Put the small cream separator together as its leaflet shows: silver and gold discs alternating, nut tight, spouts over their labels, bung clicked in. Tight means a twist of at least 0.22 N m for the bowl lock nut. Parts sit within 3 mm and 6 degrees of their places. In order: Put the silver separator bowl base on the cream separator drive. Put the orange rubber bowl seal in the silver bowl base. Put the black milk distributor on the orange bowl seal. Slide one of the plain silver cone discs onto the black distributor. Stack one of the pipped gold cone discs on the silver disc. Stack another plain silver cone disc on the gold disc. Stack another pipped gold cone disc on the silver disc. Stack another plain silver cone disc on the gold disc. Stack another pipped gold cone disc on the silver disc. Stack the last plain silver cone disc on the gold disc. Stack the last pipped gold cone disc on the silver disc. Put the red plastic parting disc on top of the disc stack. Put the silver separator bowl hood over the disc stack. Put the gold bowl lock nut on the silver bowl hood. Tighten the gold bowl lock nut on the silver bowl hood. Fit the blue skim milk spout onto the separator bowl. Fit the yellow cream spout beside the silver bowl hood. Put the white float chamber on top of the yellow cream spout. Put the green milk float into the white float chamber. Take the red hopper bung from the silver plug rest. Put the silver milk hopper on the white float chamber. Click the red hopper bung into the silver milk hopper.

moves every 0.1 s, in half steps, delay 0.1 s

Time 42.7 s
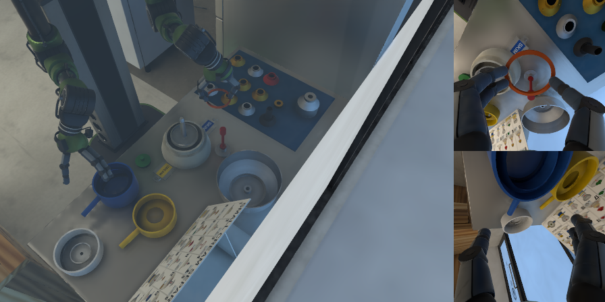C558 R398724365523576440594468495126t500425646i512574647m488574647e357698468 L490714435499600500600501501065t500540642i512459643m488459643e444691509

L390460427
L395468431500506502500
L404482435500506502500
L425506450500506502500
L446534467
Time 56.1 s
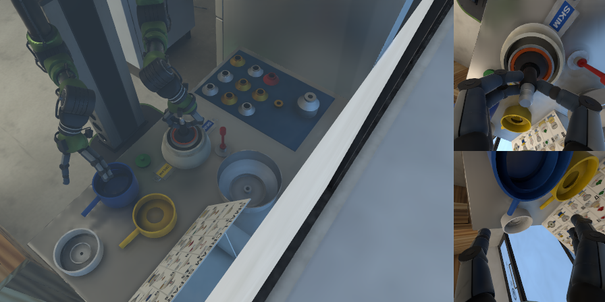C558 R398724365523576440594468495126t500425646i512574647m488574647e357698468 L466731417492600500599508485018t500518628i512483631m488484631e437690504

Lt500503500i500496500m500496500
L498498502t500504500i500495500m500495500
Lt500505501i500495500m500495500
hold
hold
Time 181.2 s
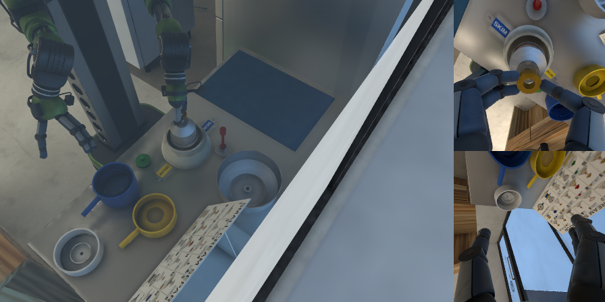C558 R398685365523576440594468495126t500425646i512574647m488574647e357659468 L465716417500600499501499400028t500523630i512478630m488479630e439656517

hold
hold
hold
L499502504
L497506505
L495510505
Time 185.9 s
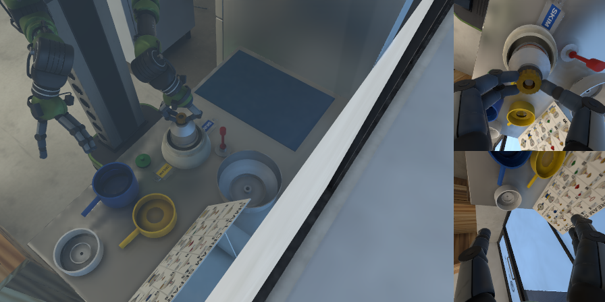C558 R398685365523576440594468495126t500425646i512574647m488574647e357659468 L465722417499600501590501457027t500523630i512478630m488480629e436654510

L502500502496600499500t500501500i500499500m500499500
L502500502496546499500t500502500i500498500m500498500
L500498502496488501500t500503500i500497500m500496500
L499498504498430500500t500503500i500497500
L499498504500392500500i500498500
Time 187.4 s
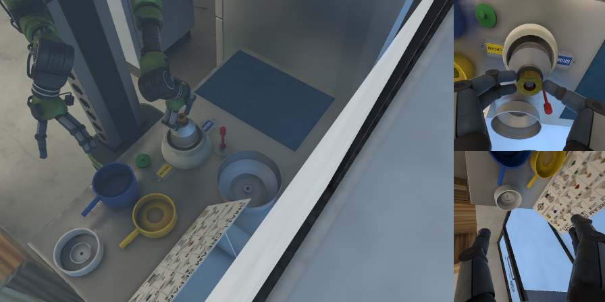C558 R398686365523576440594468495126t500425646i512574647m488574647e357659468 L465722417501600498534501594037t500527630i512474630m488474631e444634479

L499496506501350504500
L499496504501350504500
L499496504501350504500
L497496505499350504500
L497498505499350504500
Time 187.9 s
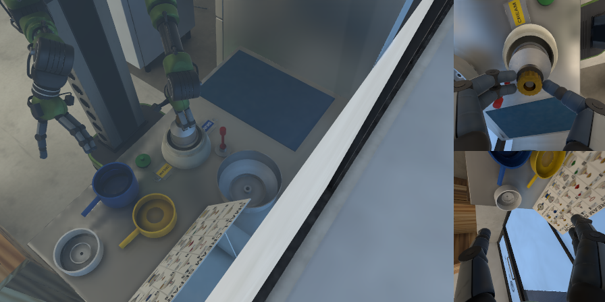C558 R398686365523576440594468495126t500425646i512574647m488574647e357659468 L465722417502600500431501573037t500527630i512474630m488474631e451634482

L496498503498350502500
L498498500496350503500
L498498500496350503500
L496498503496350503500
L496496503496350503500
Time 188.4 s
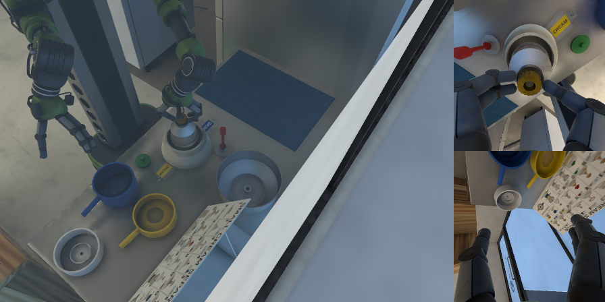C558 R398685365523576440594468495126t500425646i512574647m488574647e357659468 L465722417501600501404501471037t500527630i512474630m488474631e448649502

L498496500496352501500
L500498500496354499500t500499500m500501500
L500498498496370499500t500494500i500505501m500505500
L500498498494394499500
L500496498496430499500t500500499i500505500m500505500
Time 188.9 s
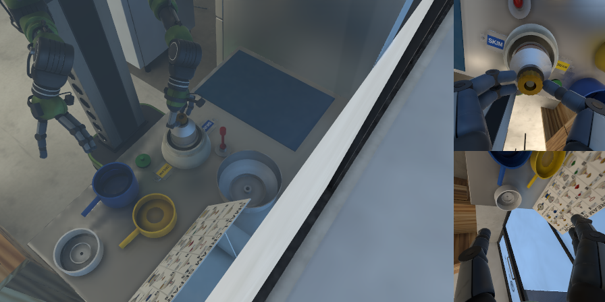C558 R398685365523576440594468495126t500425646i512574647m488574647e357659468 L465722418499600502478501403033t500525630i512476631m488476631e440656515

L500496500496462499500i500505500m500505500
Lt500497498i500501499m500501499
Lt500492498i500502499m500502499
Lt500489496i500503498m500503498
Li500505498m500505498
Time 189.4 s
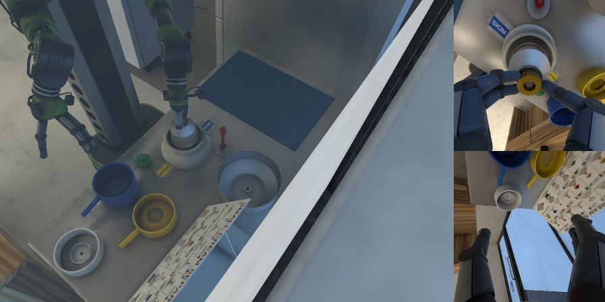C558 R398685365523576440594468495126t500425646i512574647m488574647e357659468 L465722417500600499501499400028t500523629i512478631m488478631e439656517

Lt500492497
L498498502500506500500t500495498i500504498m500504498
L498498502500526500500
L499498504500556500500
L499498504500592498500
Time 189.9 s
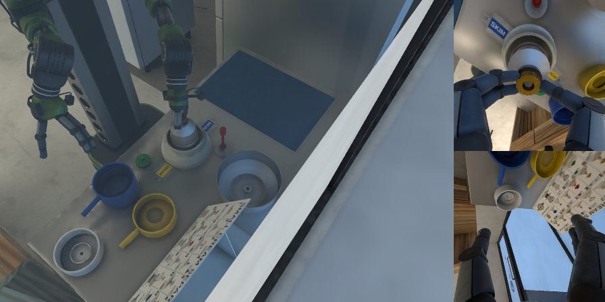C558 R398685365523576440594468495126t500425646i512574647m488574647e357659468 L465722417500600500488500401028t500523629i512478631m488478631e440656516

L499498504500620500500
L498498502500638500500
L498498502498646502500t500494498i500505498m500505498
L498498502498648502500i500506497m500506497
L498498502500648502500t500493497
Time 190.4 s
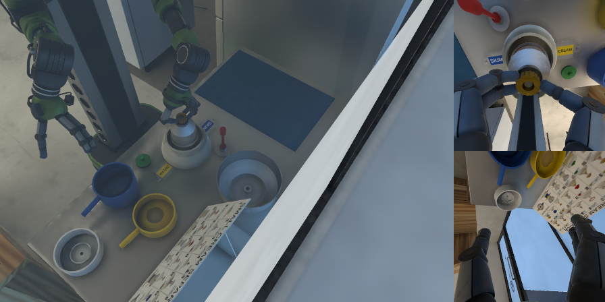C558 R398685365523576440594468495126t500425646i512574647m488574647e357659468 L465722417501600500411500454028t500523629i512478631m488478631e447650504

L498498502500648500500
L498498502500650500500
L499498504500650500500
L499498504502650500500
L499498504502648500500
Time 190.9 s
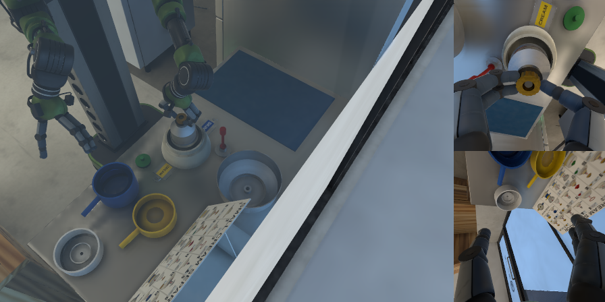C558 R398685365523576440594468495126t500425646i512574647m488574647e357659468 L465722417500600498419501559028t500522629i512478631m488478630e452636484

L499498504502648498500
L501496504502650498500
L501498504502650498500
L500498502502650498500
L500498502499650496500
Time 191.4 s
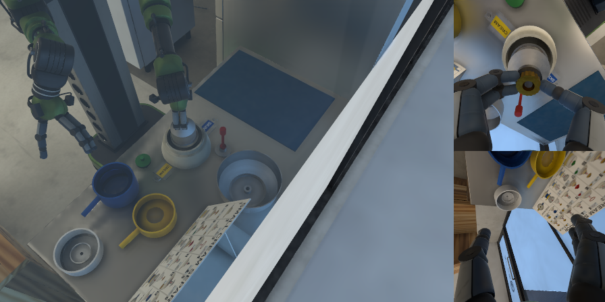C558 R398686365523576440594468495126t500425646i512574647m488574647e357659468 L465722418498600500516501599028t500522629i512478631m488478630e445632478

L500498502497650496500
L500498502497650496500
L500498502497650496500
L500498500497652496500
L498498500497652496500
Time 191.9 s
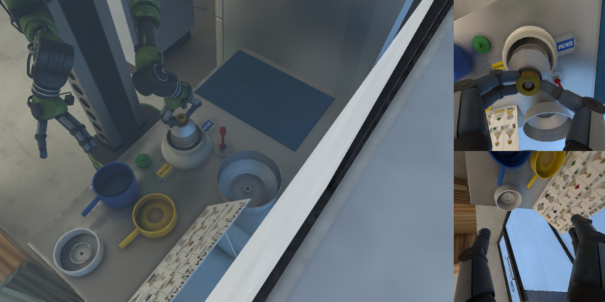C558 R398685365523576440594468495126t500425646i512574647m488574647e357659468 L465722418498600500595502530028t500522629i512478630m488478630e437647496

L498498500497652496500
L498498500495648497500
L498498500496644499500t500495498i500504498m500505498
L498498500494624499500t500498499i500502499m500502499
L500496500494596499500t500501500i500499500m500499500
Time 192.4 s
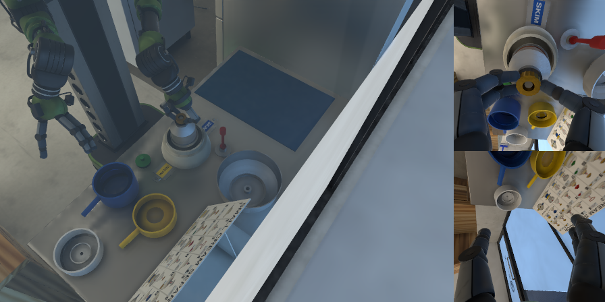C558 R398685365523576440594468495126t500425646i512574647m488574647e357659468 L465722417499600502572502431028t500523629i512478630m488478630e436655513

L500496500494538499500t500502500i500498500m500498500
L500498500496482499500t500503500i500496500m500496500
L498500502498426500500
L498500502498388500500t500502500
L498496502498366498500
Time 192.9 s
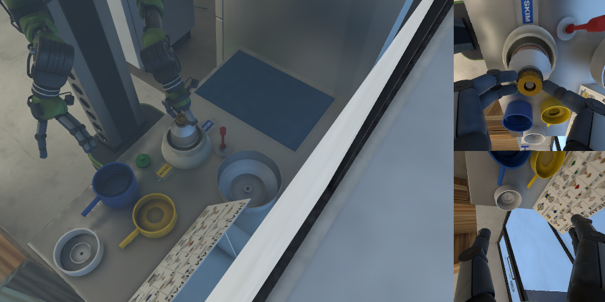C558 R398685365523576440594468495126t500425646i512574647m488574647e357659468 L465722418499600500581501442036t500527629i512475630m488475630e436655512

L500496502500356498500m500499500
L500496500500352498500
L502496500502350500500
L500496502502350500500
L501496504502350500500
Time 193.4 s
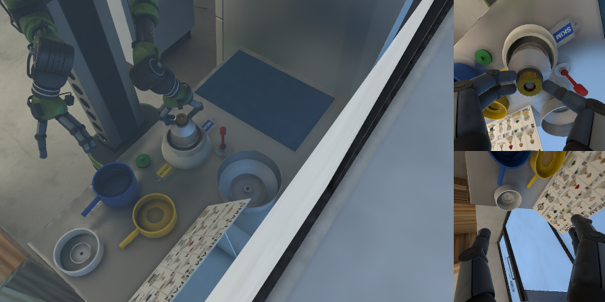C558 R398686365523576440594468495126t500425646i512574647m488574647e357659468 L465722417499600499589501545037t500527629i512474630m488474630e437645493

L499496504502352502500
L499496504502352502500i500499500
L499496504500352502500
L499496504500350502500
L499496504501350504500
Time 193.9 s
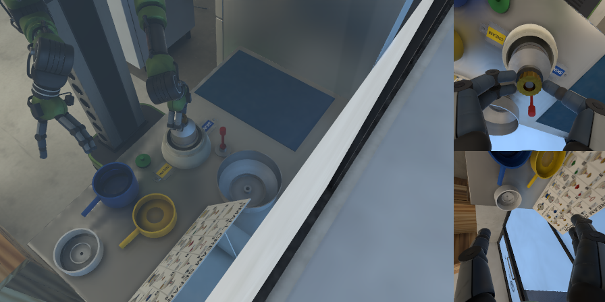C558 R398686365523576440594468495126t500425646i512574647m488574647e357659468 L465722417502600499500501600037t500527629i512473630m488474630e446631477

L499496504501350504500
L499498504499350504500
L496498503499350504500
L496498503497350505500
L496498501496350503500
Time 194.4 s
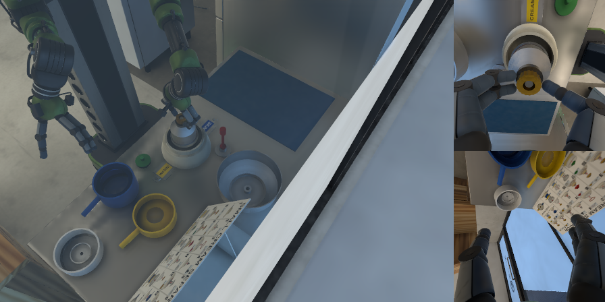C558 R398685365523576440594468495126t500425646i512574647m488574647e357659468 L465722417501600501410501545037t500527629i512473630m488474630e452637486

L498498500496350503500
L498498500496350503500
L498496500496350503500
L498498500496350501500
L498498500496350501500
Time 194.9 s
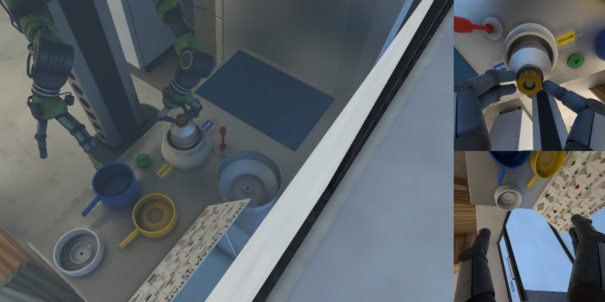C558 R398685365523576440594468495126t500425646i512574647m488574647e357659468 L465722418500600502420502440037t500527629i512473630m488474630e446651506

L498498500496354499500t500498500i500502500m500502500
L500496498494372499500t500495500i500505500m500505500
L499496496493396497500
L500496498494432499500t500501500i500505500m500505500
L500496500496464499500i500505500m500505500
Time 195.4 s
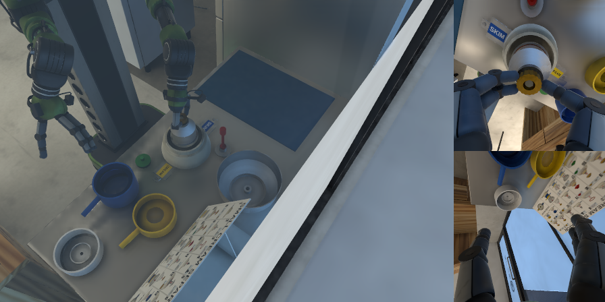C558 R398685365523576440594468495126t500425646i512574647m488574647e357659468 L465722417500600501496500400030t500525630i512478631m488478631e439656516

Lt500499500i500501500m500501500
Lt500495498i500501499m500501499
Lt500492497i500502498m500502498
L498498500t500492497i500505498m500505498
Lt500495498i500504498m500503498
Lm500504499
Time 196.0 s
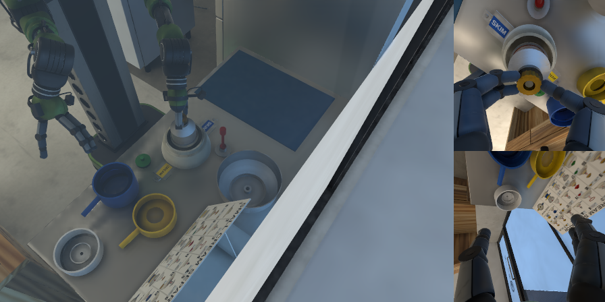C558 R398685365523576440594468495126t500425646i512574647m488574647e357659468 L465722417500600500501500400028t500523629i512478630m488479630e439656517

L498496500
hold
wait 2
L498498502500524500500
L498498502500552500500
L498498502500590500500
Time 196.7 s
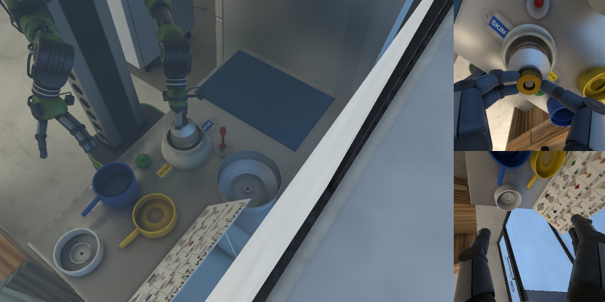C558 R398685365523576440594468495126t500425646i512574647m488574647e357659468 L465722417500600500495500400028t500524629i512478630m488479631e439656516

L498498502500618500500
L498498502498638500500
L498498502498646500500
L498498502498648502500t500495498i500505498m500505498
L498498502500650502500t500494498i500506498
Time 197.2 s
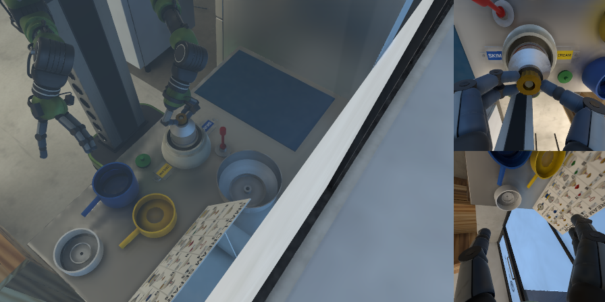C558 R398685365523576440594468495126t500425646i512574647m488574647e357659468 L465722417501600500418501443028t500523629i512478630m488479631e447650504

L498498502500650502500
L498498502500650500500
L496498503502648500500
L496498503502650500500
L497498505502650500500
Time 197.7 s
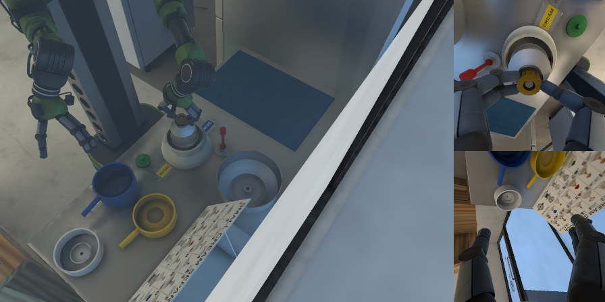C558 R398685365523576440594468495126t500425646i512574647m488574647e357659468 L465722417500600498412501548028t500523629i512479630m488479630e452636484

L497496505502650498500
L499498504502650498500
L499498504501650496500
L501498504501650496500
L499498504499650496500
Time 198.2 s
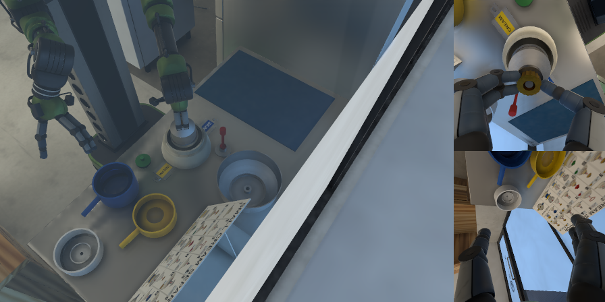C558 R398686365523576440594468495126t500425646i512574647m488574647e357659468 L465722417498600499503501600028t500523629i512479630m488479631e445632478

L501498504499650496500
L501498504499650496500
L501498504499652494500
L500498502497652494500
L500498502497652496500
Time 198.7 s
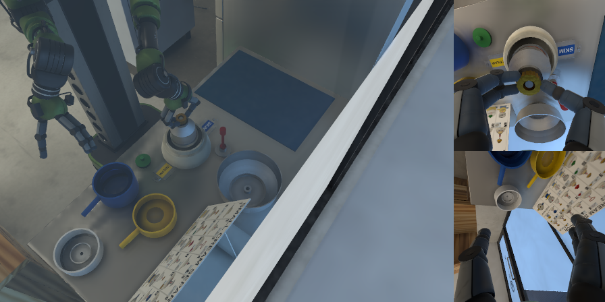C558 R398685365523576440594468495126t500425646i512574647m488574647e357659468 L465722417498600500591502542027t500523629i512479630m488479631e437647495

L500498502497650496500
L500498502495648497500
L500498502495644497500t500495498i500504498
L502498500495626497500t500498499i500502499m500502499
L502498500495600497500t500501500i500499500m500499500
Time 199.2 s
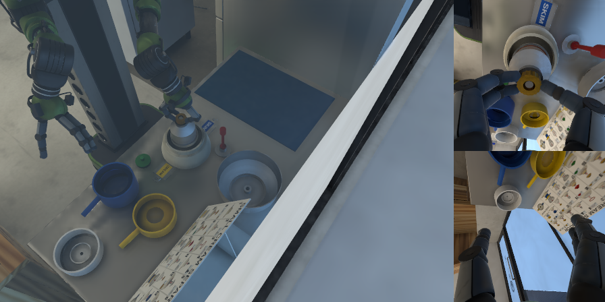C558 R398685365523576440594468495126t500425646i512574647m488574647e357659468 L465722417499600502579502439028t500524629i512479630m488479631e436655513

L502498500494546499500t500502500i500498500m500498500
L500498500496488499500t500503500i500497500m500496500
L498498502498430500500t500503500i500497500m500496500
L498498502500390500500
L500498502500368500500t500501500i500497500m500497500
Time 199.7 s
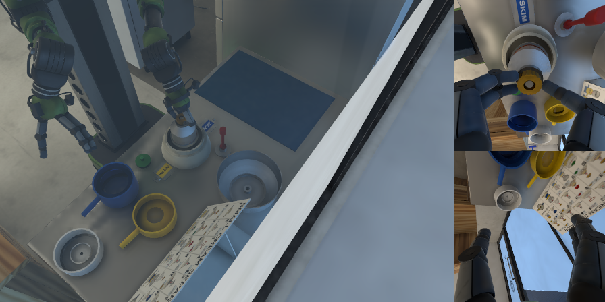C558 R398685365523576440594468495126t500425646i512574647m488574647e357659468 L465722417499600500575501433035t500527629i512476631m488475631e436655512

L502498502500356498500i500498500
L500498502500352498500t500499500m500499500
L500496502502350498500
L500496502502352500500
L500496502502352500500
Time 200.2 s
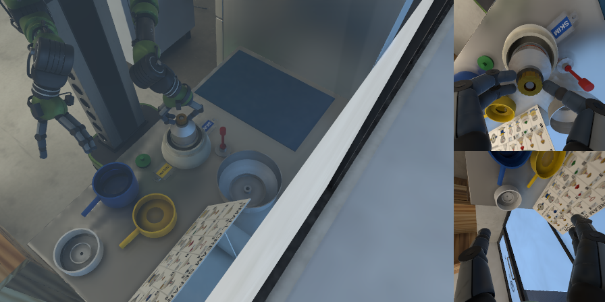C558 R398686365523576440594468495126t500425646i512574647m488574647e357659468 L465723417499600499594501533037t500527629i512474631m488473631e437645493

L499496504502352502500
L499496506502350502500
L499496506502350502500
L499496506502350502500
L499496504501350504500
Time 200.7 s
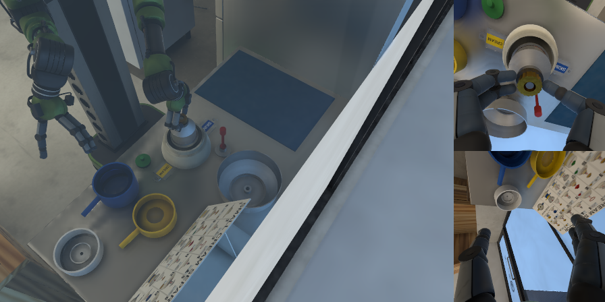C558 R398686365523576440594468495126t500425646i512574647m488574647e357659468 L465723417501600499513501599037t500527629i512474631m488473631e446630477

L499496504499350504500
L498496502499350504500
L497498505498350502500
L496498503498350502500
L496498503498350502500
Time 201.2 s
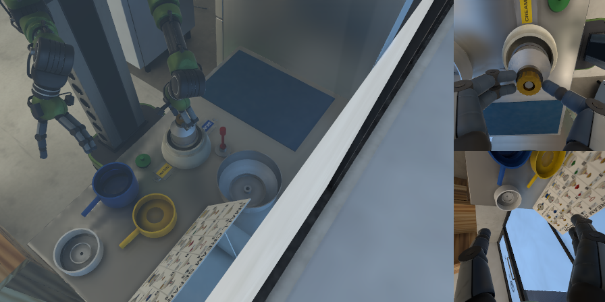C558 R398685365523576440594468495126t500425646i512574647m488574647e357659468 L465722417502600500417501556037t500527629i512474631m488473631e451637486

L498498500496350503500
L498498500496350503500
L498498502494350503500
L498498502494350501500
L498498502496352501500
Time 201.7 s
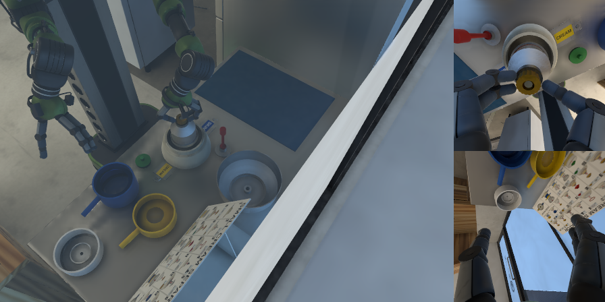C558 R398685365523576440594468495126t500425646i512574647m488574647e357659468 L465722417501600502413501451037t500527629i512474631m488473631e446651506

L498498500496354501500t500499500i500501500m500501500
L500496498496370499500t500495500i500505500m500505500
L500498498494394499500
L499496496495428497500t500501500i500505500m500505500
L500498500496462499500t500502500i500501500m500505500
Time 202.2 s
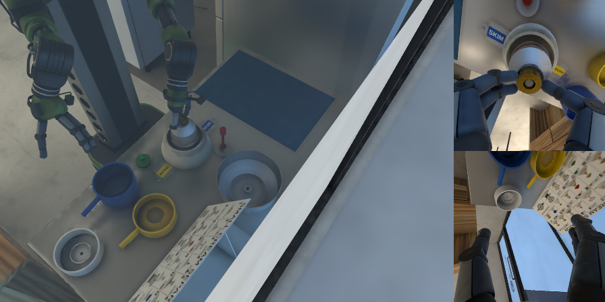C558 R398685365523576440594468495126t500425646i512574647m488574647e357659468 L465722417499600501490501400030t500524630i512477631m488477631e439656516

Lm500505500
Lt500497499i500502499m500501499
Lt500494497i500504498m500502498
Lt500494498
L500498500500516500500t500495498m500503498
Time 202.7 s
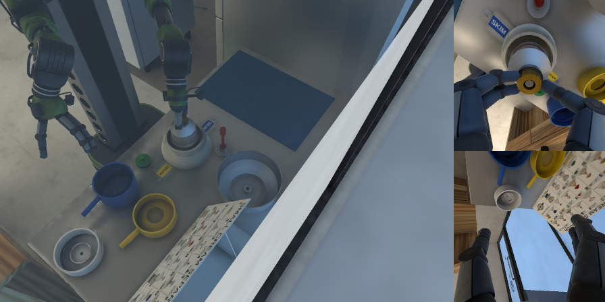C558 R398685365523576440594468495126t500425646i512574647m488574647e357659468 L465722417500600500501500400029t500524629i512478630m488479630e439656517

L500498500500540500500
L500498502500574500500
L498498502500606500500
L498498502500630500500t500495498i500505498m500504498
L498498500498644500500t500494498i500506498m500505498
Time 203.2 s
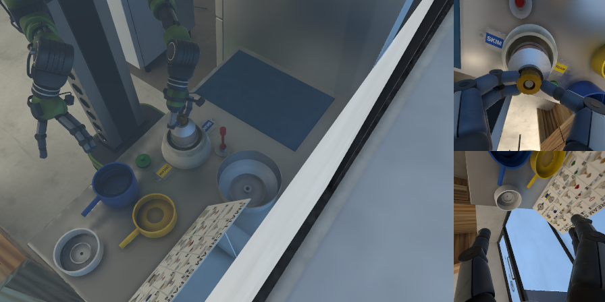C558 R398685365523576440594468495126t500425646i512574647m488574647e357659468 L465723417501600501448501415028t500524629i512478630m488479630e443654512

L498498500498648502500
L498498500498650502500
L498498502500650502500
L498498502502650502500
L498498502502650500500
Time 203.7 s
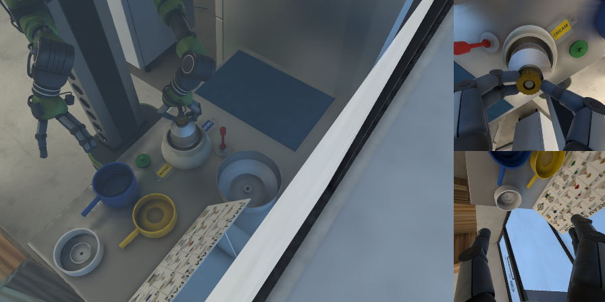C558 R398685365523576440594468495126t500425646i512574647m488574647e357659468 L465723417501600499400501507028t500523629i512478630m488479630e451643494

L496498503502650500500
L496498503502650500500
L496496503502650500500
L497498505504650499500
L497498505504652497500
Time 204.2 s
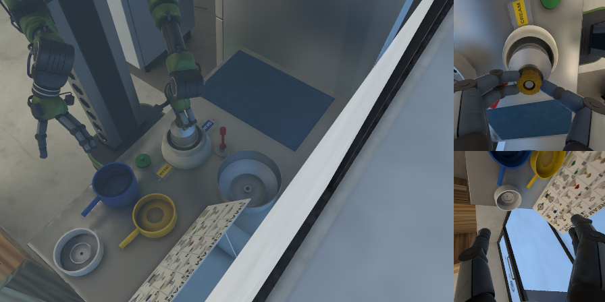C558 R398685365523576440594468495126t500425646i512574647m488574647e357659468 L465723417500600498462502592028t500523629i512478630m488479630e450629477

L497498505502652498500
L497498505502652498500
L499498504502650498500
L499498504501650496500
L499498504499650496500
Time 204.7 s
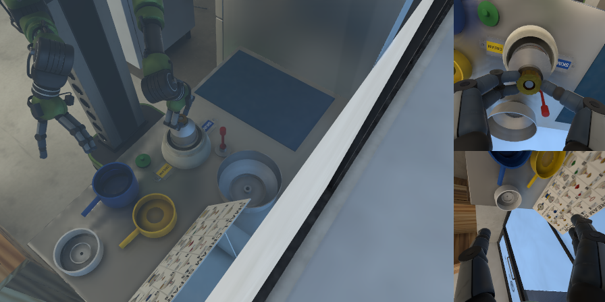C558 R398685365523576440594468495126t500425646i512574647m488574647e357659468 L465723417498600500566502575028t500523629i512478631m488480630e440639485

L499498504499650496500
L499498504497650496500
L501498504497650496500
L501498504497650496500
L500498502498648498500
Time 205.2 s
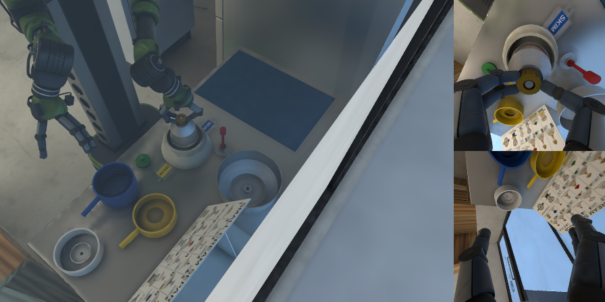C558 R398685365523576440594468495126t500425646i512574647m488574647e357659468 L465723417499600501597502475028t500523629i512478631m488480630e436652506

L500498502498634498500t500497499i500503499m500503499
L500498502496612499500t500499500i500501500m500501500
L500498502495570497500t500501500i500499500m500499500
L500498502496512499500t500503500i500497500m500497500
L500498502498454500500t500503500i500496500m500496500
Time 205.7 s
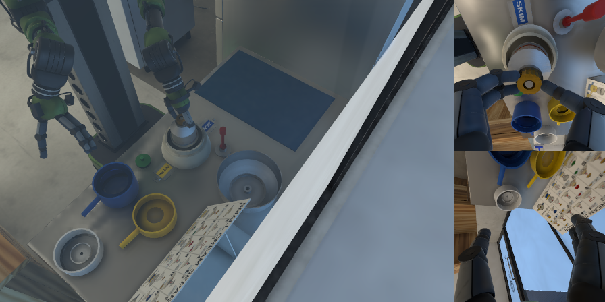C558 R398685365523576440594468495126t500425646i512574647m488574647e357659468 L465723417500600500558500419031t500525629i512477631m488478631e436656515

L499500504498404500500
L498500502500376500500m500496500
L500498502500360498500
L500498500500354498500
L500496502500352498500
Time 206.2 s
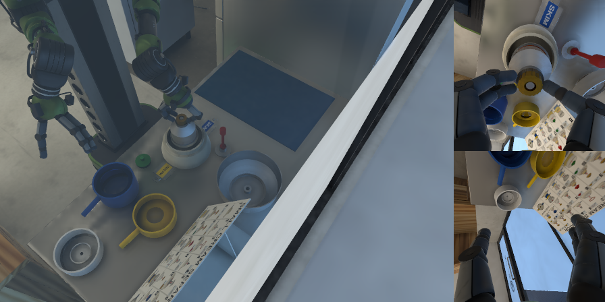C558 R398685365523576440594468495126t500425646i512574647m488574647e357659468 L465723417499600499600501491037t500528629i512474631m488474631e436651504

L500496502502352500500
L501496504502352502500
L501496504502352502500
L499496504502352502500
L499496504502352502500
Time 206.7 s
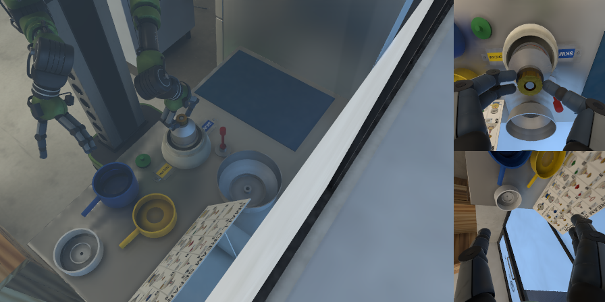C558 R398686365523576440594468495126t500425646i512574647m488574647e357659468 L465723417500600498553501585037t500528629i512474631m488473631e441638483

L499496506502352502500
L499496506503352504500
L497496507501352504500
L497496505499352504500
L497498505499352504500
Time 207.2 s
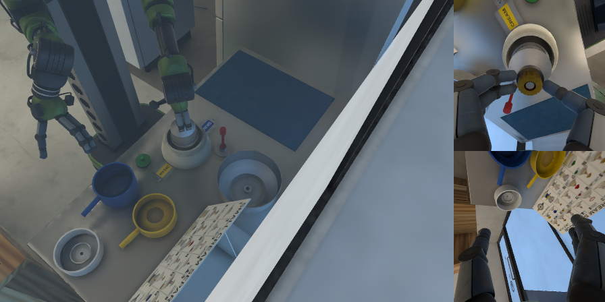C558 R398686365523576440594468495126t500425646i512574647m488574647e357659468 L465723417502600500449501586037t500528629i512474631m488473631e450630477

L497498505499352504500
L496498503499352504500
L496498503498352502500
L498498500496352503500
L498498502496350503500
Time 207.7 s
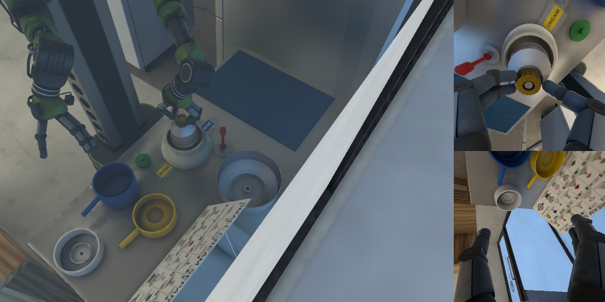C558 R398685365523576440594468495126t500425646i512574647m488574647e357659468 L465723417501600501400501495037t500528629i512474631m488473631e450644495

L498498500496350501500
L498498500496360501500t500495500i500506500m500505500
L498496500494384501500
L498496500494416501500t500495500m500505500
L498498500496452501500t500501500i500501500m500505500
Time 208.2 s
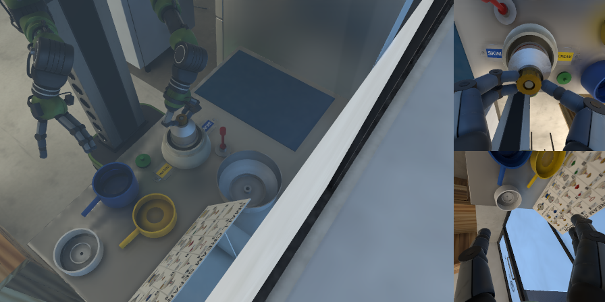C558 R398685365523576440594468495126t500425646i512574647m488574647e357659468 L465723417500600501446501416030t500524630i512478631m488477631e443654511

Li500500499m500505500
L500500500498494498500t500497499i500503498m500501499
L500498500t500493497i500505498m500501498
Lm500501498
Lm500503499
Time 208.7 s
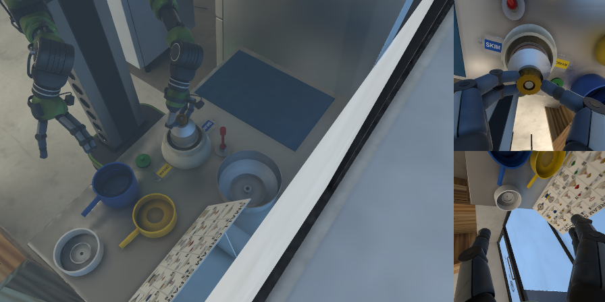C558 R398685365523576440594468495126t500425646i512574647m488574647e357659468 L465723417500600500454500411028t500523629i512478631m488479630e442654513

L498498500498508500500t500492497i500508497m500505498
L498498502500530500500t500488495i500511496m500508497
L498498502500560500500t500487493i500512495m500510496
L498498502500594500500t500485492i500514494m500511495
L498498502500620500500t500488494i500512495m500509496
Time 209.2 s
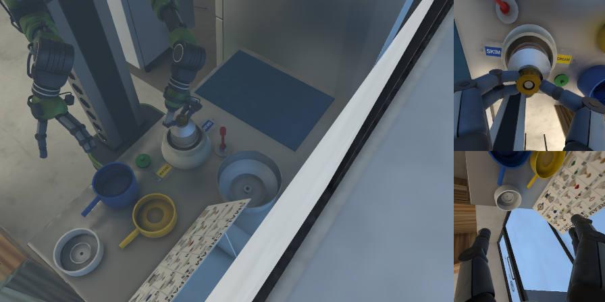C558 R398685365523576440594468495126t500425646i512574647m488574647e357659468 L465723417501600500430501428027t500522629i512478631m488479630e445653509

L498498502500634500500t500488493i500513494m500510495
L498498502500640502500t500486492i500514494m500511495
L498498502500640502500t500484491i500516493m500513494
L498498502500642502500
L498498502502642502500t500484491
